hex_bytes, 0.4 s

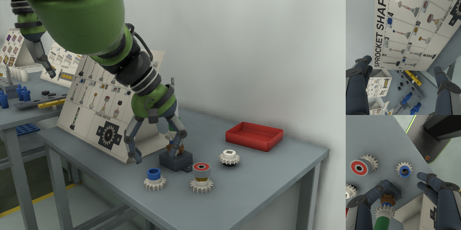R -49 277 578, -4 100 5, -99 -3 -13, 57, tips 0 -38 146, 12 37 147, -12 37 147. L -322 87 880, 34 72 60, -35 69 -63, 126, tips 0 75 145, 12 -74 147, -12 -74 147. Base. Camera 350, -1 32 95, 100 4 0

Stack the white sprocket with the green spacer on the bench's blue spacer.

7417AD71482B610AE78B0800800800800800800800800800800800800800800800000800800800800800800800800800800800800
